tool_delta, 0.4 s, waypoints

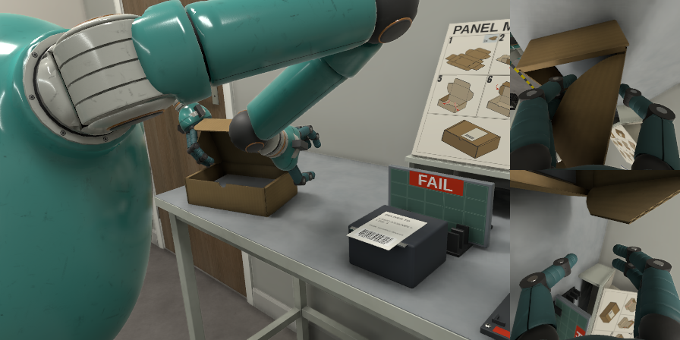R 97 269 880, 52 47 71, 15 -87 47, 51, tips 0 -35 145, 12 34 146, -12 33 147. L -124 287 1050, 45 85 -27, 68 -14 72, 60, tips 0 42 145, 12 -34 147, -12 -36 147. Base. Camera 1192, -3 31 95, 100 9 0

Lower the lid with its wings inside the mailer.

R500501500500500500499t500500500i500500500m500500500 L507489513507502497481t500476498i500500500m500503499 B500500500
